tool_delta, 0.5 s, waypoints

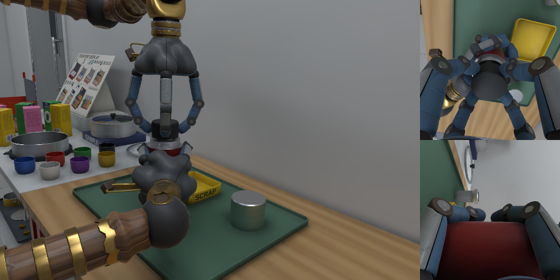R -98 257 721, -13 0 99, 69 -72 9, 24, tips 0 -23 171, 17 -1 170, -2 20 171, -16 1 171. L -90 156 664, 0 100 -1, -15 1 99, 50, tips 0 34 178, 36 0 178, 1 -36 178, -34 -1 179. Camera 370, 1 27 96, 100 -4 0

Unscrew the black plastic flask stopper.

R498498500500500501485t497517491i479519488m520483491r516481490 L500500499500501391485t500471484i462498478m497539478r539503477
